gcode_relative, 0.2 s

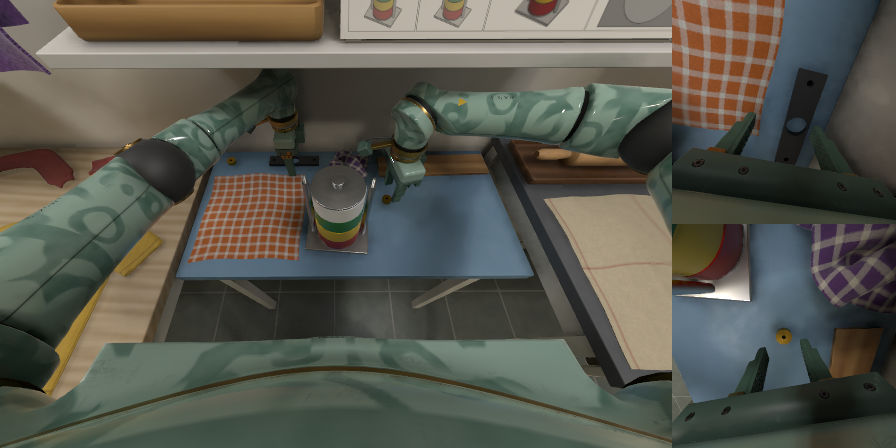R 507 -145 55, 1 0 -100, 98 22 1, 45. L 636 120 23, 0 -1 -100, 100 0 0, 76. Base. Camera 161 0 505, 48 0 -88, -1 -100 0

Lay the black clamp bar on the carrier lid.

T2 G91 G1 X-0.4 Y0.3 Z-4.8 A0.0 B0.1 C0.5 S76.0
